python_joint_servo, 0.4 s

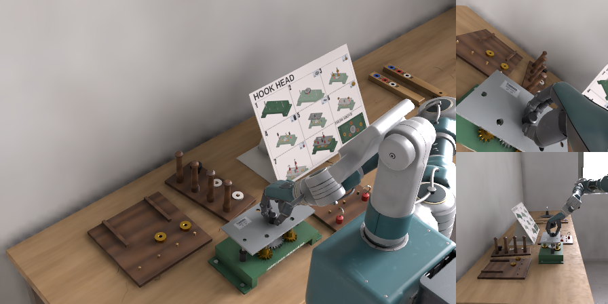R joints 84 64 -109 140 -155 70 -89, 432 -142 132, 11 4 -99, 99 2 11, 12, tips 15 33 124, 24 60 126, 6 59 126, -10 43 56, -22 42 51. Torso joints 717. Base. Camera -320 701 1300, 56 -51 -65, -66 -75 2
arm.servo_j([1.472, 1.122, -1.896, 2.440, -2.704, 1.224, -1.556])
arm.gripper.move(0.012)
arm.move_thumb(0.015, 0.033, 0.124)
arm.move_index(0.024, 0.060, 0.126)
arm.move_middle(0.006, 0.059, 0.126)
arm.move_ring(-0.010, 0.043, 0.056)
arm.move_little(-0.022, 0.042, 0.051)
torso.move(0.717)
base.move(0.000, 0.000, 0.000)

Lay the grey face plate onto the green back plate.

arm.servo_j([1.443, 1.109, -1.905, 2.426, -2.745, 1.220, -1.537])
arm.gripper.move(0.000)
arm.move_thumb(0.015, 0.048, 0.119)
arm.move_index(0.022, 0.051, 0.123)
arm.move_middle(0.005, 0.051, 0.122)
arm.move_ring(-0.011, 0.043, 0.056)
